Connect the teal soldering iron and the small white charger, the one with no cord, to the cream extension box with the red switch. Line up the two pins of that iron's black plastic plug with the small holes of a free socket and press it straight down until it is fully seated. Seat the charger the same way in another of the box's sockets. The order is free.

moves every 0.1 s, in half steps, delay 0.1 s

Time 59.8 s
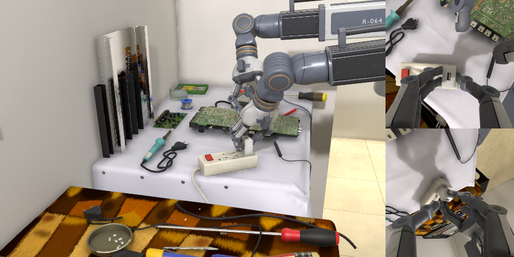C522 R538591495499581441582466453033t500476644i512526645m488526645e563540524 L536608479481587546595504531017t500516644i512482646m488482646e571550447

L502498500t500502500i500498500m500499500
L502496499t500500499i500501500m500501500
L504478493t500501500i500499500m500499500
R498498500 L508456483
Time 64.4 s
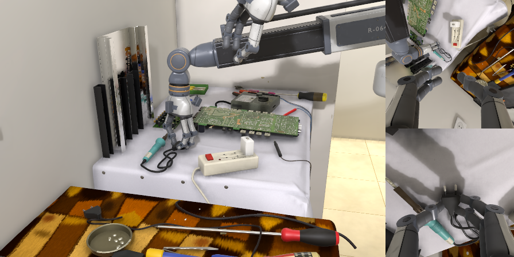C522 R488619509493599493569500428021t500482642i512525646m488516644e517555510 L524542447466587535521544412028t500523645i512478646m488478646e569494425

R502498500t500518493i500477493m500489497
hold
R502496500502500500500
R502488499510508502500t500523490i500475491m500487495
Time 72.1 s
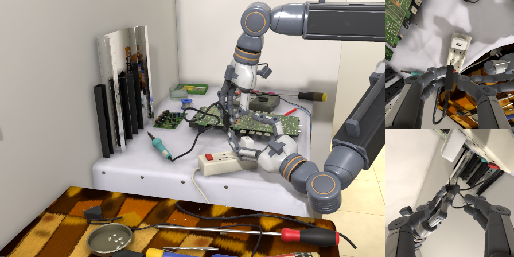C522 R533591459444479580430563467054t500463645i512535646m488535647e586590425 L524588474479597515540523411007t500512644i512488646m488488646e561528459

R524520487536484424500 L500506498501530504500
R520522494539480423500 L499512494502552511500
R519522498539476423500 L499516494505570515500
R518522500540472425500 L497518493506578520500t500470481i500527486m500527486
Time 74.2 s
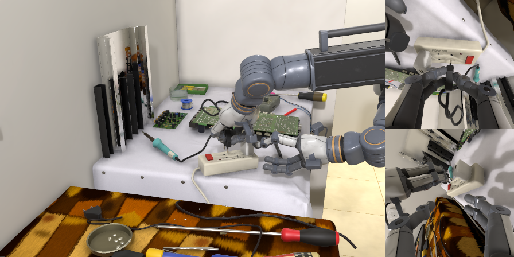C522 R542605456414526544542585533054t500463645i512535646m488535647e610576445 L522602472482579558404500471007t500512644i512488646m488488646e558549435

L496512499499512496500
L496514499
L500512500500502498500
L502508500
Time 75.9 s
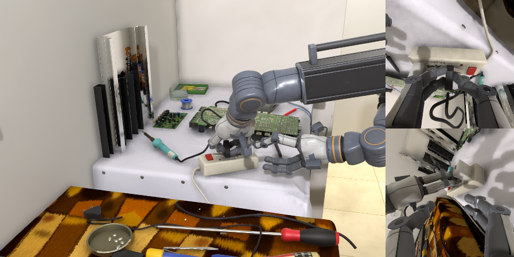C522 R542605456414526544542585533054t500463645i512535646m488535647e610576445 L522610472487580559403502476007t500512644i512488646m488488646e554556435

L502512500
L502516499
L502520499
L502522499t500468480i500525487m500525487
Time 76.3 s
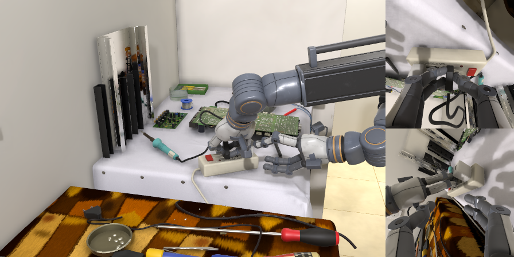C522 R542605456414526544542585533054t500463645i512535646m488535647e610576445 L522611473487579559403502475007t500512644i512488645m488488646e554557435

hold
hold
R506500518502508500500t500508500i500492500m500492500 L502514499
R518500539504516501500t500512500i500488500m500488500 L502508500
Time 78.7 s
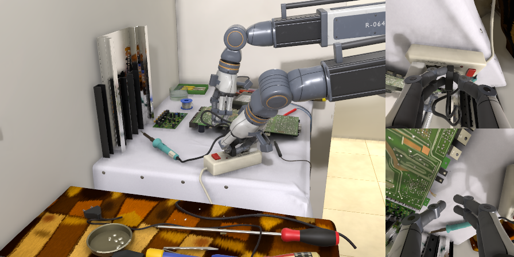C522 R514605519476597498524504403013t500484645i512515646m488514646e556543513 L526611475469579553415501448007t500512644i512488645m488488646e568556440

R412508465446522510500 L509498506500486498500
R418512448448506512500 L509498506500490500500
R434518433453490516500 L505498503500494500500
R453520427462480520500
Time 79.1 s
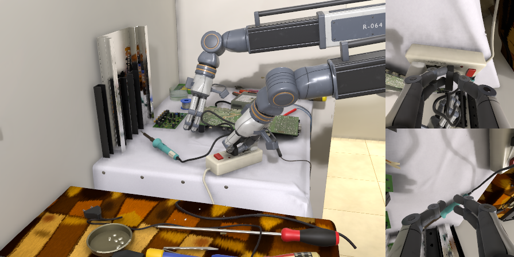C522 R493608508466585461515464408013t500484645i512515646m488514646e539551526 L527611476465579550419502441007t500512644i512488645m488488646e573556443

R473516442473480518500
R486510462485486513500
R496504481492492506500
R502498490497498503500
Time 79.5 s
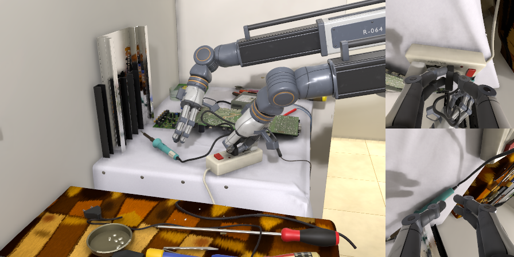C522 R488610499463576446528454416013t500484645i512515646m488514646e535558526 L527611477465580550419502441007t500512644i512488645m488488646e573556443

hold
hold
hold
R501508496 L504498501502494500500
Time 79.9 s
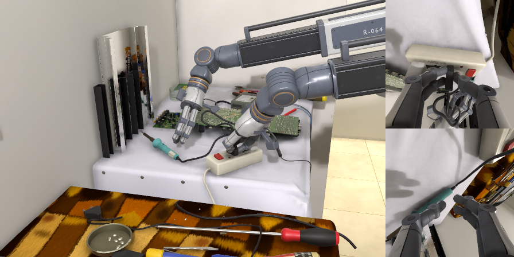C522 R489610499463575446528454416013t500484645i512515646m488514646e536559526 L527611476465580550419502441007t500512644i512488645m488488646e573556443

R499518494 L503498503502490500500
R496520493 L505498503500488500500
R495518495 L505498503500484500500
R495510495 L503498505500484500500
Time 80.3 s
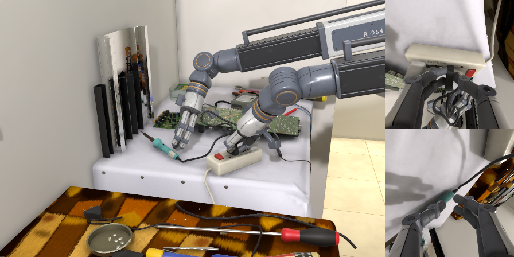C522 R487615498463575446528454416013t500484645i512515646m488514646e535563525 L528611477461579547425502434007t500512644i512488645m488488646e575556444

R495504495 L503498505500488500500
R493500494 L503498503500492500500
R491500494
R487500493 Li500524488m500526486
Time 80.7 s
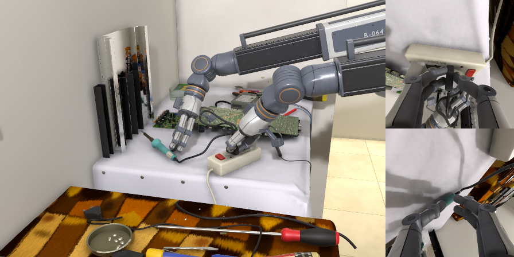C522 R486616497463575446528454416013t500484645i512515646m488514646e533564524 L528611478459580544429502430007t500512644i512489645m488488646e577556446

R485502492
R485502492t500499500
R485502492
R485500492
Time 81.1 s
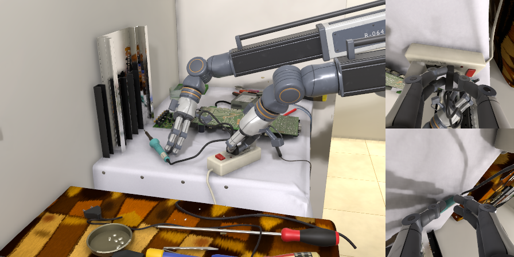C522 R483617495463575446528454416013t500484645i512515646m488514646e530564523 L528611478459580544429502430007t500512644i512488645m488488646e577556446

R485500494
R487498495
R489498493
R491498494
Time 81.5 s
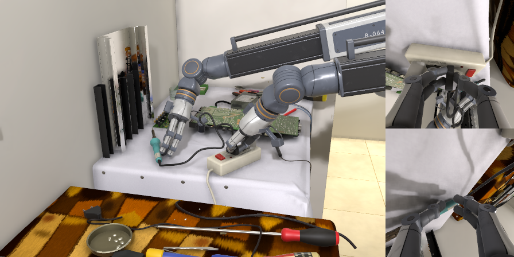C522 R479618494463575446528454416014t500484645i512515646m488514646e526565522 L528611478459580544429502430007t500512644i512488645m488488646e577556446

R495498497
R499498498
hold
hold
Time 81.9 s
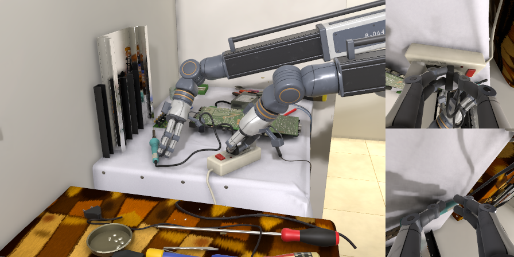C522 R478618493463575446528454416014t500484645i512515646m488514646e525566521 L528611478459580544429502430007t500512644i512488645m488488646e577556446

hold
Rt500500501
R500496500 L502500499500502500500
R496496499 L502504499500506500500
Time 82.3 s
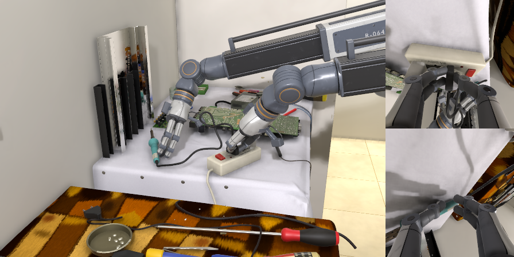C522 R478618493463575446528454416013t500484646i512515646m488514646e525566521 L528611478459580544428502430007t500512644i512488645m488488646e577556446

R492498498 L500508498500508500500
R490498498 L502512499500506500500
R492498498t500499500 L502516499
R494498499 L502518499500502500500
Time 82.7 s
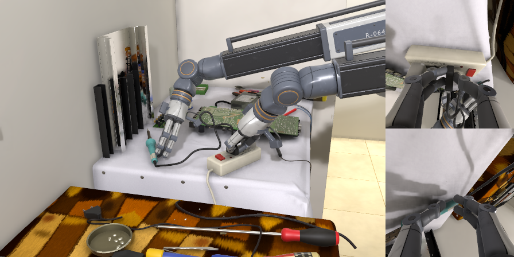C522 R476618493463575446528454416013t500484646i512515646m488514646e523566521 L527611477461579547425502434007t500512644i512488645m488488645e575557445

R494498499
Rt500499499
L502518500
hold
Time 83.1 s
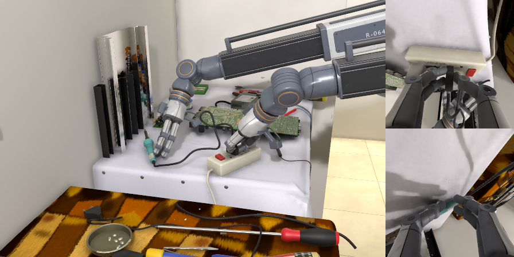C522 R475618493463575446528454416014t500483645i512515646m488514646e522566521 L527611477460579547425502434007t500512644i512488645m488488645e575557445

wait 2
Rt500500501
hold
R498500500
Rt500501500
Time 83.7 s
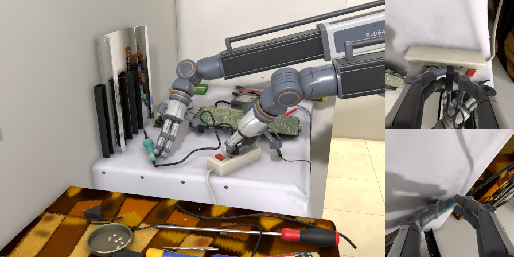C522 R475618493463575446528454416014t500483646i512515646m488514646e522566521 L527611477461579547425502434007t500512644i512488645m488488645e575557445

hold
hold
R504498499 L502512499
R510498500 L502506499
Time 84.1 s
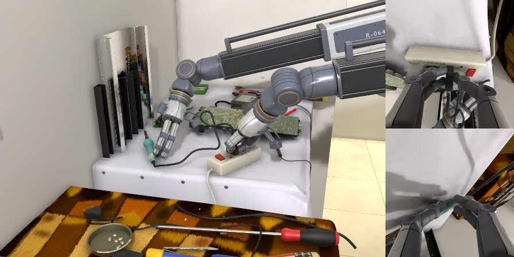C522 R475618493463575446528454416013t500484646i512515646m488514646e522566521 L527611477461579547425502434007t500512644i512488645m488488645e575557445

R516498502 L502502500
R518498502 L502498500t500475486i500519491m500520491
R522498501 Lt500491497i500507498m500507498
R524496502 L502498499t500501500i500499500m500499500
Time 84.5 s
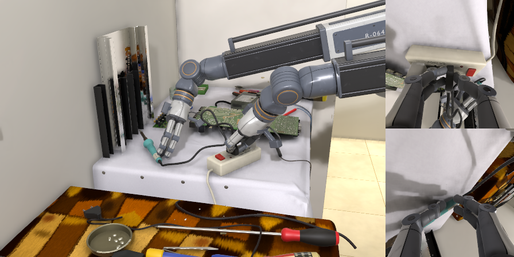C522 R479618494463575446528454416013t500484645i512515646m488514646e526566521 L527611478461579547425502434008t500513645i512488645m488487646e575556445

R524494502 Lt500502500i500498500m500498500
R524494502 Lt500502499i500497499m500497499
R522492501 Lt500503500i500496500m500496500
R520488501 L502496499t500505500i500495500m500495500
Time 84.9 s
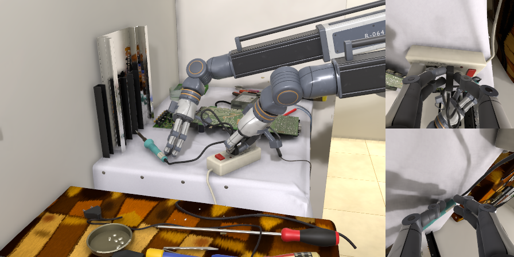C522 R483617494463575446528454416013t500484646i512515646m488514646e530565522 L528611477461579547425502434014t500516645i512485645m488485646e575556445

R516482502 L505484495t500505501i500496502m500496501
R512480501 L511470490i500497501
R506486499 L517450481
L522434476i500499500m500499500
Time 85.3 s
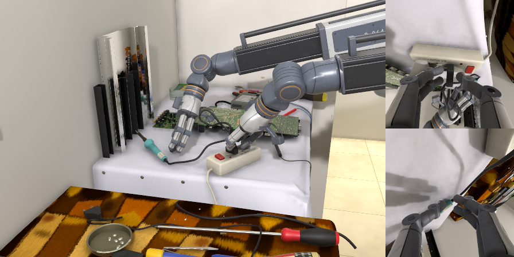C522 R486614494463575446528454416013t500484646i512515646m488514646e533562522 L529605475461579547425502434023t500521645i512480646m488481646e577551443

R502496500 L523426473
L523426473
L522428474
L522436478
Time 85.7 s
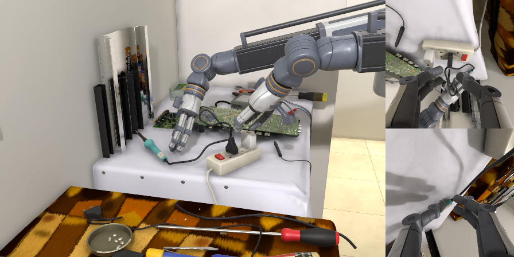C522 R486614494463575446528454416013t500484646i512515646m488514646e533562522 L534590470461579547425502434024t500521646i512480646m488480646e583539438

L516452483
L511470488
L505484495
L502492499
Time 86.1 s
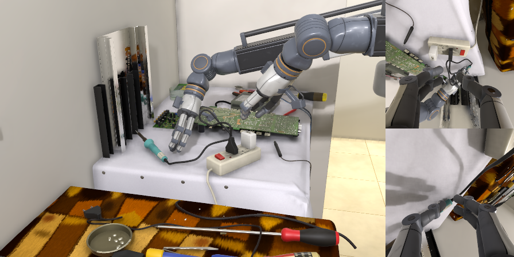C522 R486614494463575446528454416013t500484646i512515646m488514646e533562522 L536583467461579547425502434024t500521646i512480646m488480646e585533436

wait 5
R502496499
hold
hold
R504490501501508488500t500495500i500504500m500505500
R501484502500518473500t500488500i500511500m500512500 L502500500t500502500i500499500m500499500
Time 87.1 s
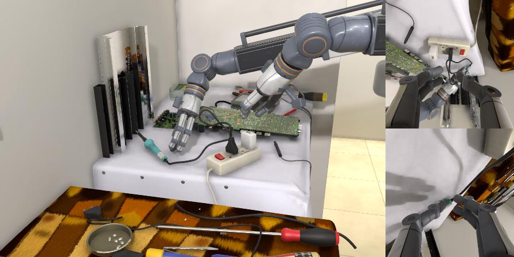C522 R486614494463576446527453416013t500484646i512515646m488515646e533562522 L536583467461579547425502434024t500521646i512480646m488480646e585533436

R492480506503534460500 L497510503
R482480514508548448500 L494524509t500501500i500499500m500499500
R473482518512558449500t500498500 L488544518
R468486521516566459500m500501500 L482560525
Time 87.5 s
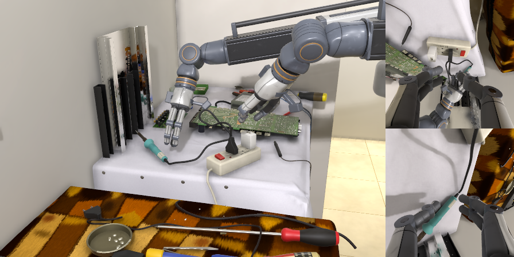C522 R484611497476587458487454412035t500473646i512525647m488526646e525555519 L535587469461579547425502434027t500523646i512479646m488479646e584535437

R469492517519574472500 L480564524
R472496514522576485500 L482558523
R477498509520574494500 L488542518
R478498507518570500500 L493524511
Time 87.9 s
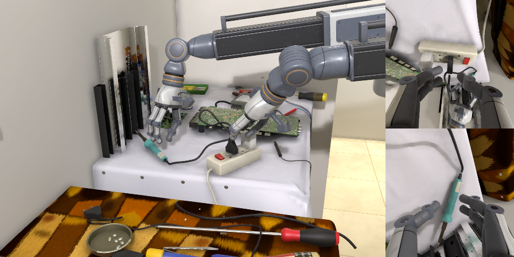C522 R477610501477596483436472429036t500473646i512526647m488526646e517549510 L530600474461579547424502434027t500523646i512479647m488479646e579546441

R485498505514552503500 L499510504
R491498502507532504500
R498498501503516503500
hold
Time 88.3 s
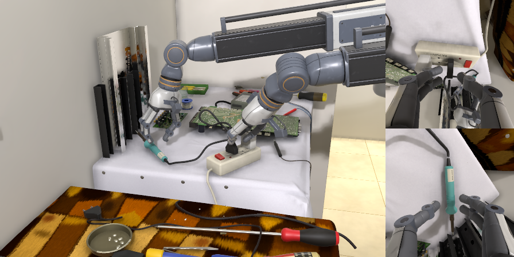C522 R473611503472596499416475452036t500473646i512526647m488526646e516549502 L530603475461579547425502434027t500523646i512479647m488479646e578550443

hold
hold
hold
R500506498 L500508502
R497516497 L495518505
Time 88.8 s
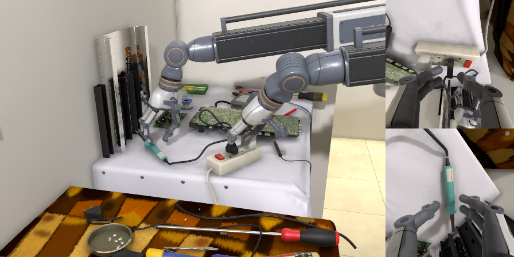C522 R473611503472596500415475453036t500473646i512526647m488526646e516549501 L530603475461579547425502434027t500523646i512479647m488479646e578550443

R493524496 L492524508
R493526496 L493526511
R497518497 L496520507
R499510498 L499510504
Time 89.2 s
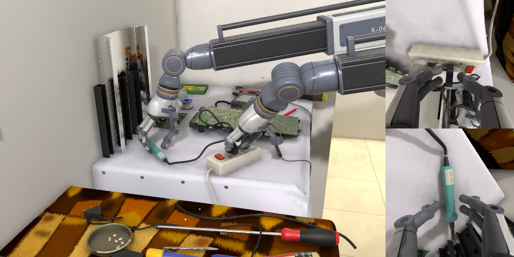C522 R472617502472596500415475453036t500473646i512526647m488526646e514554501 L528609477461579547425502434027t500523646i512479647m488479646e576554444

L501504502
hold
hold
Rt500504500i500496500m500496500 Lt500496500i500504500m500504500
Rt500511500i500489500m500489500 Lt500495500i500505500
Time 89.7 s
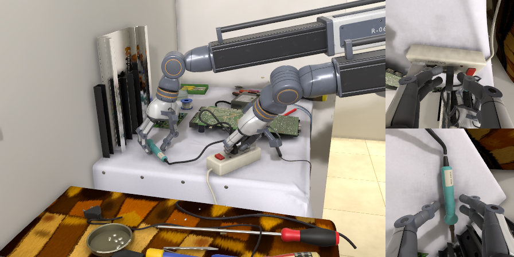C522 R471618502472596500415475453036t500473646i512526647m488526646e514555501 L527610477461579547425502434027t500523646i512479647m488479646e575556445

Rt500509498i500493499m500494499 Lt500495500i500505500m500505500
Rt500521492i500484495m500484495 Lt500495500i500505500m500505500
Rt500502500i500497500m500498500 Lt500495500i500505500m500505500
Rt500505499i500496499m500495499 Lt500495500i500505500m500505500
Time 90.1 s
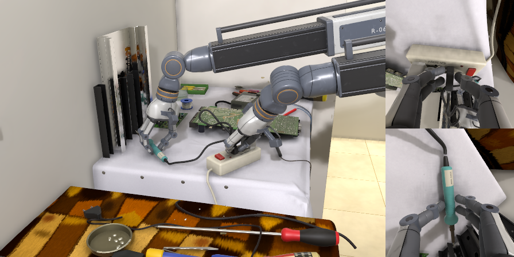C522 R471618502472596500415475453015t500485644i512516645m488517645e514555501 L527610477461579547425502434016t500517646i512484647m488484646e575556445

Rt500518492i500486495m500485495 Lt500499500i500505500m500505500
Rt500529483i500477489m500477489 Lt500493497i500505498m500505498
Rt500525486i500480491m500480491 Lt500479489i500514493m500514493
Rt500523488i500481492m500481492 Lt500468481i500523488m500523488
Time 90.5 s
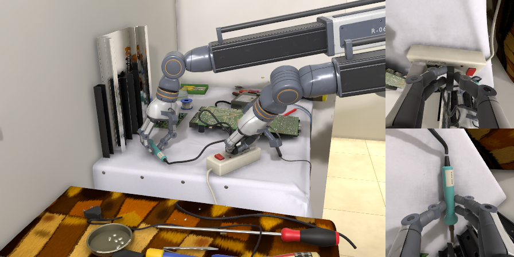C522 R471618502472596500415475453012t500486644i512515645m488516645e514555501 L527610477461579547425502434011t500515646i512488647m488487647e575556445

Rt500521490i500482493m500482493 Lt500466478i500526486m500526486
Rt500520490i500483493m500483493
Rt500520491m500483494
Rt500519491i500484494m500484494 Lt500468479
Rt500518491i500485494m500485494
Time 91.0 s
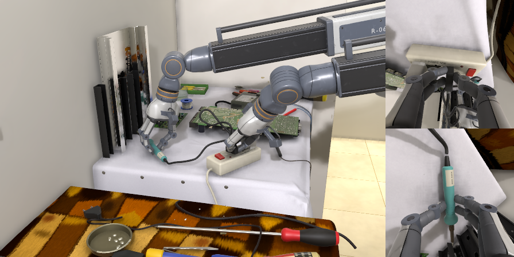C522 R471618502472596500415475453012t500486644i512515646m488516645e514555501 L527610477461579547425502434007t500512645i512488646m488488646e575556445

Rt500518492
Rt500517493i500486495m500486495
Rt500516493i500487495 Lt500475486i500520490m500520490
R502494499m500487495 Lt500491496i500507497m500507497
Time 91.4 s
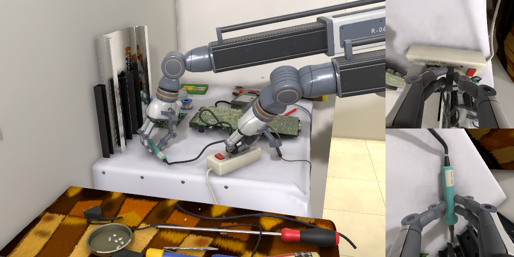C522 R471618502472596500415475453012t500485644i512515646m488516646e514555501 L527610477461579547424502434007t500512644i512488646m488488646e575556445

R502492499t500515493i500488495 Lt500501500i500499500m500499500
R504490501500504502500t500514494i500489496m500488496 Lt500502500i500498500m500498500
R507490504500508502500m500489496 Lt500502500i500497500m500497500
R512490509500514500500
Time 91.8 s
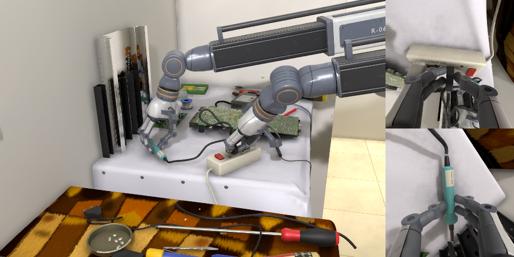C522 R472617502472596500415475455013t500485644i512515646m488516646e514555500 L527610477461579547425502434013t500516645i512486646m488486646e575556445

R516492512500520500500t500513494 L502494499i500499500m500499500
R520494513500526500500i500490496 L502490499
R521496515500530500500 L502488499t500497500i500503500m500503500
R523496516502532500500 Lt500496500i500504500m500504500
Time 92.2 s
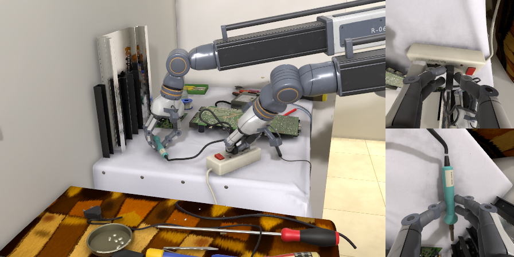C522 R475616505472596505407475472013t500485644i512515646m488516646e518554501 L527609477461579547425502434014t500516645i512485646m488485646e575555445

R523496518502530500500 Li500504500m500504500
R519496515500526500500 Lt500495498i500504499m500504499
R516498512500522500500 Lt500482491i500514494m500514494
R513502507500516500500 Lt500470482i500523488m500523488
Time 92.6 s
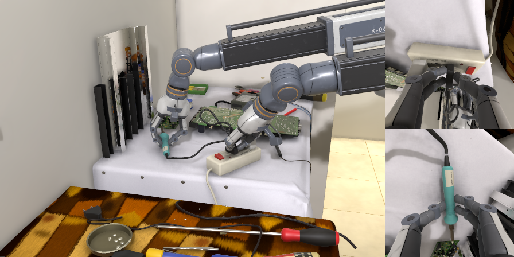C522 R479617509474596511404475491013t500485644i512515646m488516646e521554501 L527609477461579547425502434009t500514645i512488646m488487646e575555445

R507502504500508500500 Lt500468479i500526486m500526486
R504500501
R502500499
R502498499 L499496498500502500500
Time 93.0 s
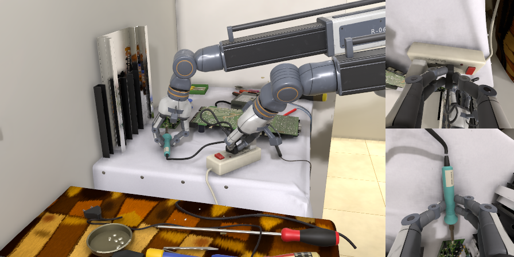C522 R480618509474596512403475495013t500485644i512515646m488516646e521555501 L527609477461579547425502434007t500512644i512488646m488487646e575555445

L492496498500504500500t500469481
L484496500500506500500
L479494501500508502500
L475494500500506502500
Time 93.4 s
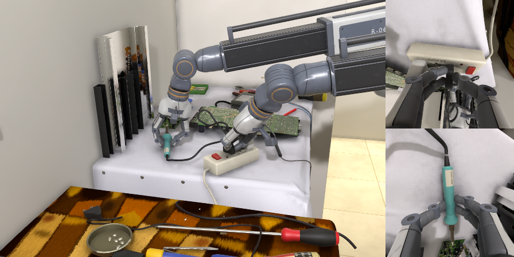C522 R480618509474596512403475495013t500485644i512515646m488516646e521555501 L525609477463579548422502437007t500512644i512488646m488487646e572555444

L477496501
L484496500
L490496500
L494494499
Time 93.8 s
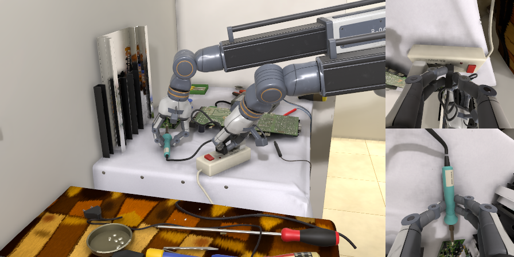C522 R480618509474596512403475495013t500485644i512515646m488516646e521555501 L520609478464579549421502439007t500512644i512488646m488487646e567555444

L498490500
L502486500
L504484501
L504484499
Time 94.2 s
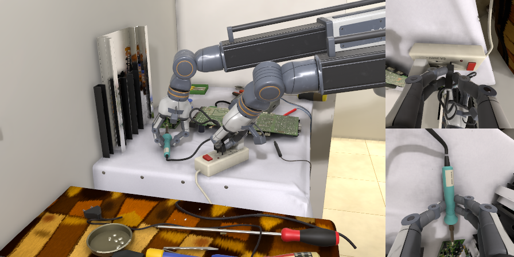C522 R480618509474596512403475495013t500485644i512515646m488516646e521555501 L519607478464579549421502439007t500512644i512488646m488487646e566554444

L502482499
L502482499
L502484499
L502488499
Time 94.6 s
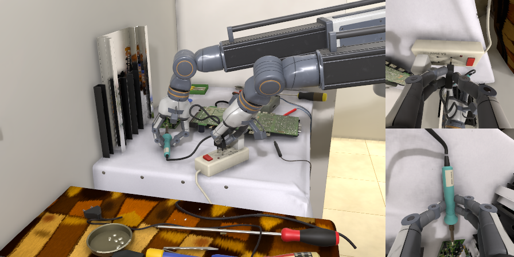C522 R480618509474596512403475495013t500485644i512515646m488516646e521555501 L519604478464579549421502439007t500512644i512488646m488487646e566551444

L502492500
L502494500
hold
hold
hold
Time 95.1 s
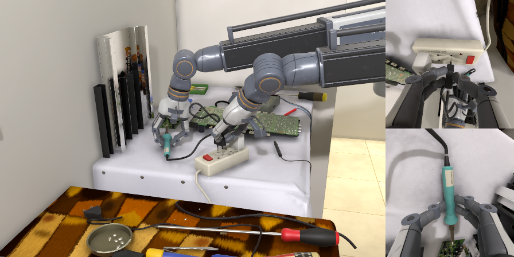C522 R480618509474596512403475495013t500485644i512515646m488516646e521555501 L519604478464579549421502439007t500512644i512488646m488487646e566550444

hold
L503498497504500501500
L505500495508500502500
L506500493509498504500
L505500495509498504500
L505502497
